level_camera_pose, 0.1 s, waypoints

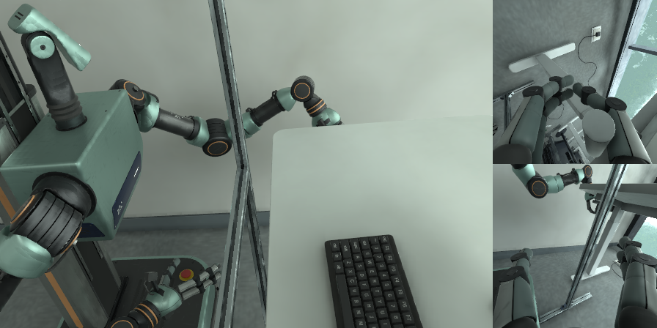R -232 810 713, 56 7 82, 80 -28 -52, 126, tips 0 -75 146, 12 74 147, -12 74 147. L 210 784 1107, 49 81 -32, 79 -57 -22, 0, tips 0 5 143, 12 -9 147, -12 -9 147. Camera 1347, -7 58 81, 99 13 0
R442702428556507582580472448126t500500500i500500500m500500500 L552696527549581468579443478000t500500500i500500500m500500500

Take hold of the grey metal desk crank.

L564715526553578467579441486000t500497500m500500499
